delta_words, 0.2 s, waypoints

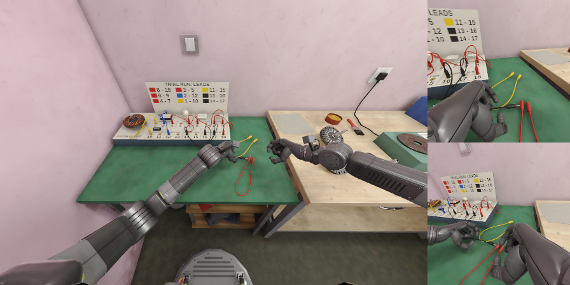R 228 470 385, -67 74 2, 3 0 100, 12, tips 17 28 106, 18 66 108, 6 43 74, -10 40 66, -22 39 60. L 106 549 451, 60 80 7, 7 4 -100, 11, tips 18 -28 106, 18 -66 108, 7 -43 74, -10 -40 66, -22 -39 59. Base. Head 0 45. Camera 1458, 0 71 70, 100 0 0

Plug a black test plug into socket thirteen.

R right 0 tipaway 0 close 1t500500500i499500500m499500500r500500501l500500499 L right 34 down 24 away 21 cw 3 tipleft 3 close 1t500500500i500500500m500500500r500500500l500501500 B500500500 E500500
